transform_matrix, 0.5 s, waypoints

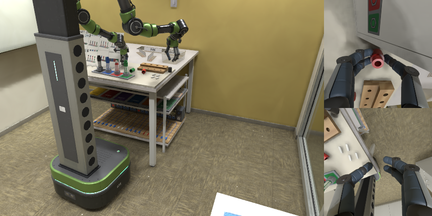R 483 -405 937, 0 0 -100, -25 -97 0, 24, tips 0 -21 145, 12 20 147, -12 20 147. L 591 72 803, 15 4 -99, 96 22 15, 22, tips 0 19 145, 12 -19 146, -12 -20 147. Base. Camera -1124 -1146 1437, 80 40 -45, 46 -89 2
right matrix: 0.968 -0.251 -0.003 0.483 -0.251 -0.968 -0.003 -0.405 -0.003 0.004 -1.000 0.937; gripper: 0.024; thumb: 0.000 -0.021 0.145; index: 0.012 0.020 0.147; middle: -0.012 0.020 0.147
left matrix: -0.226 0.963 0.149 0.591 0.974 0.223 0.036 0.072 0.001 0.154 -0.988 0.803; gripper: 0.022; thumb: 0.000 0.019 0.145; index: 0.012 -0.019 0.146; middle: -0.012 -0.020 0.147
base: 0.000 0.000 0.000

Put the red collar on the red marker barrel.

right index: 0.012 0.020 0.146
left matrix: -0.749 0.657 0.090 0.481 0.663 0.741 0.107 0.040 0.004 0.139 -0.990 0.895; gripper: 0.007; thumb: 0.000 0.010 0.142; index: 0.012 -0.011 0.144; middle: -0.012 -0.011 0.144
